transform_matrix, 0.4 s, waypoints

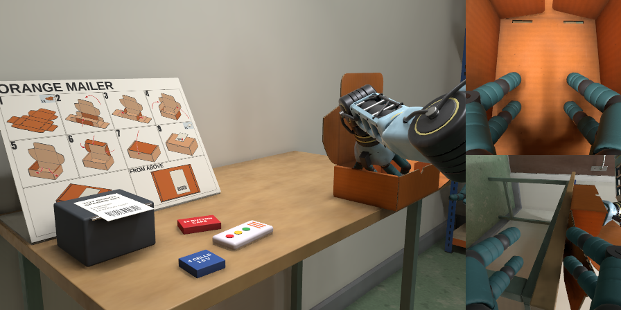R 291 -238 759, 34 91 -24, 3 25 97, 48, tips 19 -32 131, 19 32 131, -19 31 131, -19 -32 132. L 412 -3 808, -8 -57 -82, -99 15 0, 47, tips 19 32 131, 19 -31 130, -19 -34 131, -19 32 131. Base. Camera 120 947 1057, 60 -78 -19, -79 -61 -1
right matrix: -0.940 0.034 0.338 0.291 0.336 0.248 0.909 -0.238 -0.053 0.968 -0.244 0.759; gripper: 0.048; thumb: 0.019 -0.032 0.131; index: 0.019 0.032 0.131; middle: -0.019 0.031 0.131; ring: -0.019 -0.032 0.132
left matrix: -0.121 -0.989 -0.083 0.412 -0.811 0.147 -0.566 -0.003 0.572 -0.002 -0.820 0.808; gripper: 0.047; thumb: 0.019 0.032 0.131; index: 0.019 -0.031 0.130; middle: -0.019 -0.034 0.131; ring: -0.019 0.032 0.131
base: 0.000 0.000 0.000

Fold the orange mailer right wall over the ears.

right matrix: -0.986 -0.047 0.159 0.309 0.124 0.422 0.898 -0.209 -0.109 0.905 -0.411 0.828; gripper: 0.047; thumb: 0.018 -0.032 0.130; middle: -0.019 0.033 0.132
left matrix: -0.124 -0.989 -0.083 0.410 -0.810 0.149 -0.568 -0.003 0.574 -0.003 -0.819 0.801; index: 0.019 -0.031 0.131; middle: -0.019 -0.034 0.133; ring: -0.019 0.037 0.133
